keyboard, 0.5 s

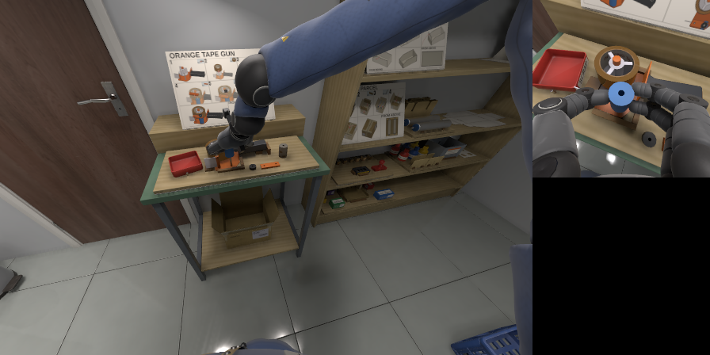R -142 351 571, -38 68 63, 86 0 52, 26, tips 0 -26 158, 15 23 160, -15 23 160. Base. Camera 450, 0 66 75, 100 0 0

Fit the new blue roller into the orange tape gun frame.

> d1 f3 s2 x15
